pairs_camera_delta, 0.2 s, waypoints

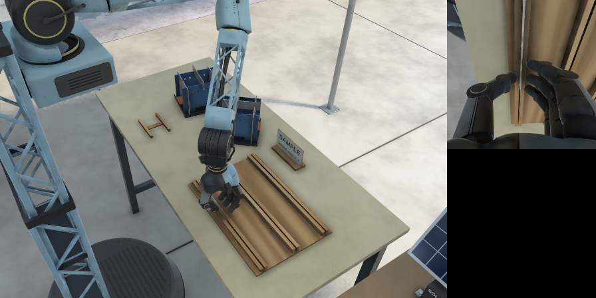R -9 179 1334, 5 71 70, 85 -39 34, 16, tips 0 -21 175, 30 18 178, 0 18 178, -30 18 178. Camera 1940, 0 -74 -67

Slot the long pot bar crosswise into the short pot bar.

position x=+0 y=+10 z=+9 rotation rx=+0.0 ry=+0.1 rz=-0.1 grip=-7 thumb thumb_x=+0 thumb_y=+4 thumb_z=+0 index index_x=+0 index_y=-4 index_z=+0 middle middle_x=+0 middle_y=-4 middle_z=+0 ring ring_x=+0 ring_y=-4 ring_z=+0
